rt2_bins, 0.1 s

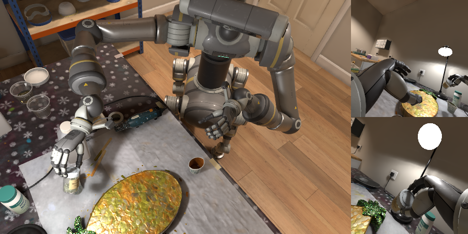R 859 -407 189, 67 9 -74, 71 -35 61, 38, tips 11 14 104, 18 65 105, 2 64 105, -11 58 102, -23 60 92. L 636 -42 202, 48 -83 -28, -81 -30 -50, 61, tips 13 -2 104, 18 -76 105, 3 -76 105, -10 -77 102, -23 -77 91. Camera 1160 -111 911, -61 -4 -79, -15 99 7

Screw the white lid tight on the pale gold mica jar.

0 132 117 122 131 140 109 182 128 128 128 128 128 128 128 128 128 128 128 128 128 128 128 128 128 128 128 128 128 60 128 128 128 128 128 128 128 128 128 128 128 128 128 128 128
